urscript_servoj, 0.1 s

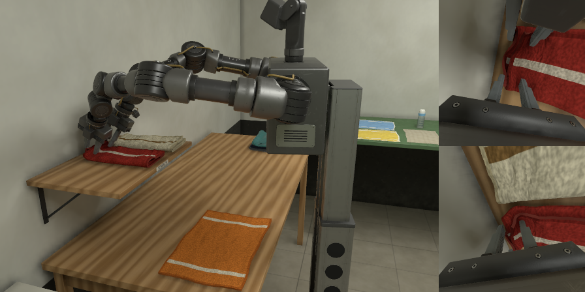R joints 105 -3 -122 59 -48 5 77, 747 -15 345, 51 15 -85, -86 18 -48, 32. L joints 101 9 -113 55 -46 14 41, 765 74 347, 41 -33 -85, -86 18 -48, 32. Torso joints 872. Base. Camera 122 1304 765, 13 -94 -31, -99 -13 -2
servoj([1.8401, -0.0446, -2.1220, 1.0351, -0.8396, 0.0799, 1.3513]) # right
rq_move(180) # right
servoj([1.7616, 0.1517, -1.9698, 0.9584, -0.8073, 0.2465, 0.7142]) # left
rq_move(181) # left
set_torso([0.872])
set_base([0.000, 0.000, 0.0000])

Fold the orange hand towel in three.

servoj([1.8289, -0.0609, -2.1369, 0.9837, -0.8309, 0.0891, 1.3246]) # right
servoj([1.7473, 0.1284, -1.9767, 0.8930, -0.7864, 0.2681, 0.6911]) # left
